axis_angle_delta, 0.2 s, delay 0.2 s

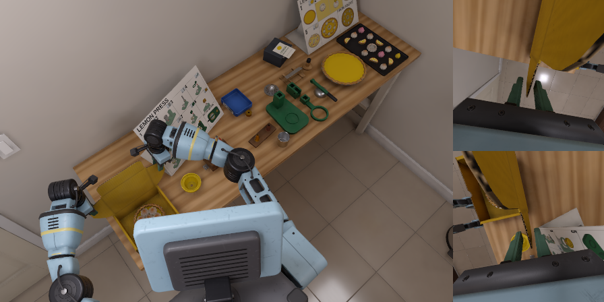R 621 -151 222, 1 18 -98, 100 -3 1, 24. L 633 141 219, -1 -9 -100, -100 4 0, 23. Base. Camera -34 40 1451, 37 -31 -87, -65 -76 -1

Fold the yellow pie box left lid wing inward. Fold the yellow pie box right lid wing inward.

right position: 0.0 0.0 -0.1; rotation: 0.10 0.99 0.00 0.1; gripper: 0.0
left position: 0.1 -0.1 0.0; rotation: -0.44 0.90 -0.01 0.5; gripper: 0.0
base: 0.0 0.0 0.0
